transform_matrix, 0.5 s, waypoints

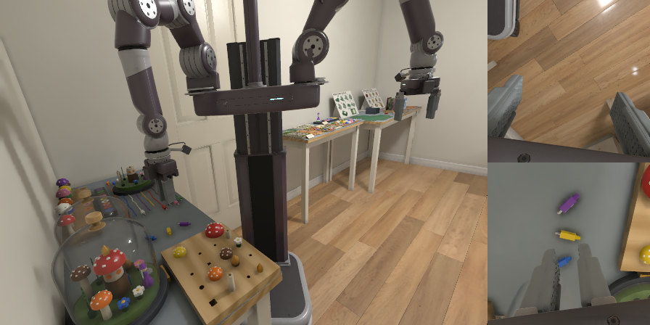R 304 -279 902, -1 -1 -100, 56 83 -2, 23. L 68 547 1057, 0 0 -100, 0 100 0, 94. Base. Camera 879 25 1199, -94 -10 -32, -8 99 -8
right matrix: -0.831 0.556 -0.013 0.304 0.557 0.831 -0.014 -0.279 0.003 -0.019 -1.000 0.902; gripper: 0.023
left matrix: -1.000 0.000 -0.001 0.068 0.000 1.000 -0.001 0.547 0.001 -0.001 -1.000 1.057; gripper: 0.094
base: 0.000 0.000 0.000

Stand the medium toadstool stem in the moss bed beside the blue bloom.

right matrix: -0.713 0.701 0.003 0.409 0.701 0.713 0.001 -0.176 -0.002 0.003 -1.000 0.901
left matrix: -1.000 0.000 0.000 0.069 0.000 1.000 -0.001 0.547 0.000 -0.001 -1.000 1.057
